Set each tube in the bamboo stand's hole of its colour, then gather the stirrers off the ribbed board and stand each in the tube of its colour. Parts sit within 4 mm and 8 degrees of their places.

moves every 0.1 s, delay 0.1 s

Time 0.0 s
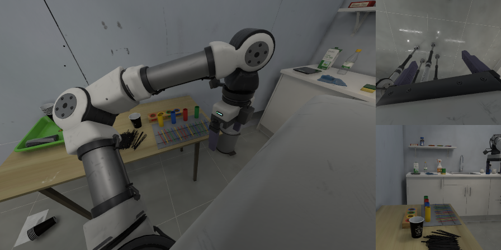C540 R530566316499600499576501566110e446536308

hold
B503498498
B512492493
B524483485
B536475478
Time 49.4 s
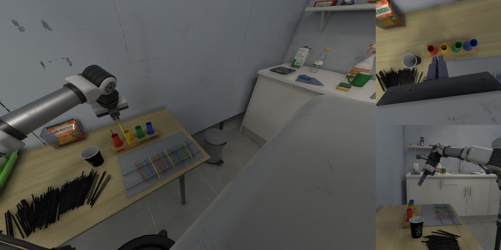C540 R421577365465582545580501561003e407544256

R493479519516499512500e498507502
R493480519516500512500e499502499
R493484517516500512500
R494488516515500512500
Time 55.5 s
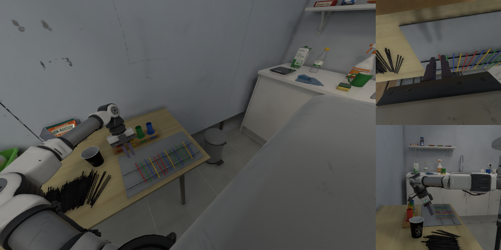C540 R433628344527590466578500563013e407567274

Re500498500
hold
hold
R500500500
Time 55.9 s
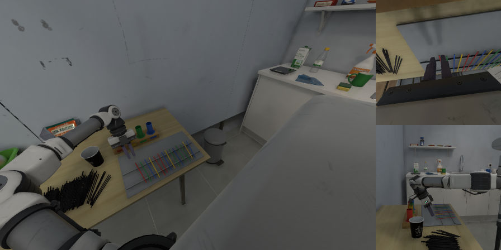C540 R433628343527590466578500562013e407566274

hold
R500502499
R504509496
R507516493500499500500
R506518493
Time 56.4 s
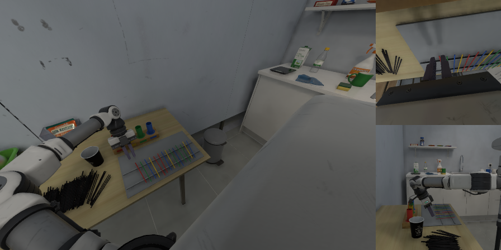C540 R434631342527590466578500562013e407568273

R504516495
R502511498
R501506499
R500502500
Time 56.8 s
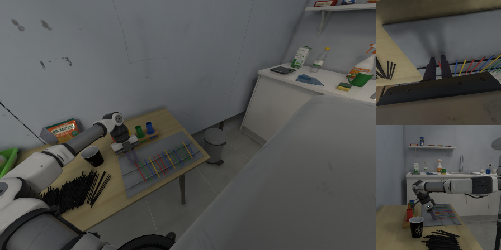C540 R436637341528590466578500563013e406570272

R500501500500500500487
hold
hold
hold
hold
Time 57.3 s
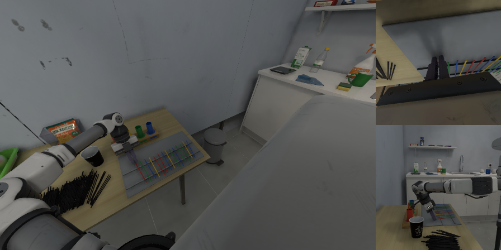C540 R435637341527590466577500563003e406570272

hold
R500494501501500500500
R498485502503500502500
R496473504508501506500
R494466506512501510500
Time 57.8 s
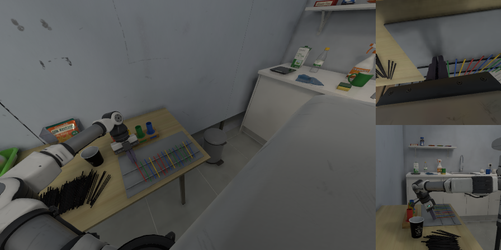C540 R435633341526591469578500563003e406566270

R492461508515500512500
R490459510515500512500
R489459511515500512500
R488459512515500512500
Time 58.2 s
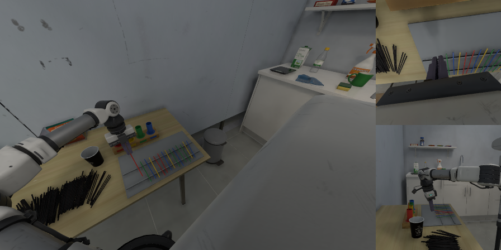C540 R431615345507599491578500563003e406554262

R487460512515500512500
R486461513515500512500
R486462514515500512500
R486463514515500512500e499494488
